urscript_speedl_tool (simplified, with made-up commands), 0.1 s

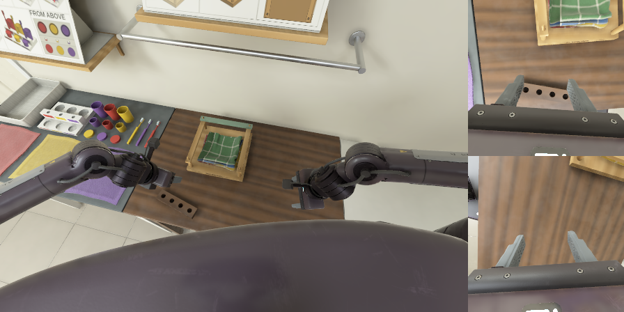R 202 613 208, -15 97 20, -5 -21 98, 69. L -228 610 270, 14 93 34, 93 0 -37, 70. Base. Head -8 60. Camera 1581, 0 87 50, 100 0 0

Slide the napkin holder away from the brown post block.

halt
